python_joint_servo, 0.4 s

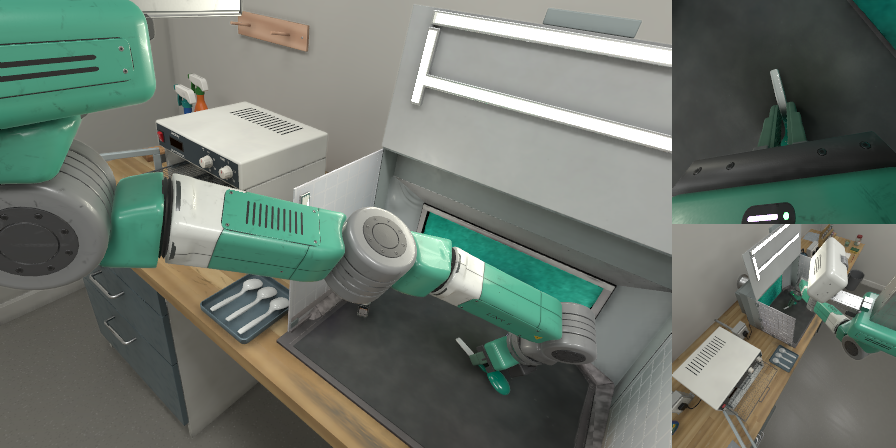R joints 32 77 112 27 -79 -86 52, 522 -370 17, 23 45 -86, 89 -46 0, 10. Torso joints 237. Camera -100 -408 645, 70 47 -54, 61 -79 10
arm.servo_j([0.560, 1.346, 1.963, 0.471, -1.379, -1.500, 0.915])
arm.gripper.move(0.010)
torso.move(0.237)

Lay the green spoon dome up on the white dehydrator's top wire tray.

arm.servo_j([0.515, 1.386, 1.955, 0.571, -1.372, -1.534, 0.878])
arm.gripper.move(0.007)
